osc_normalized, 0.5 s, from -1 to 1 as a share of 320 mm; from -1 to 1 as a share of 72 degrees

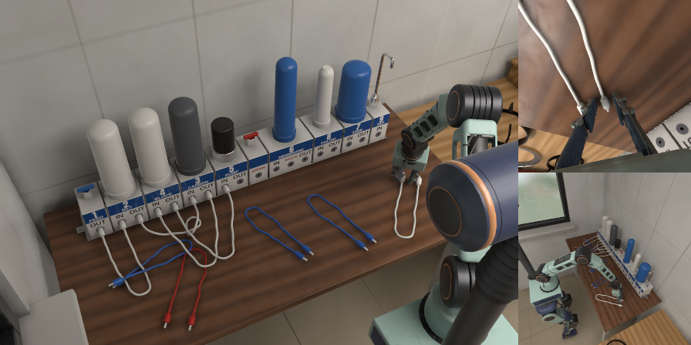R 558 -263 24, 23 -20 -95, 66 75 0, 36. Base. Camera -316 605 1298, 62 -26 -74, -39 -92 -1

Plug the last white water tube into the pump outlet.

[-0.002, 0.002, 0.002, -0.001, -0.002, 0.000, 1.00, 0.000, 0.000, 0.000]
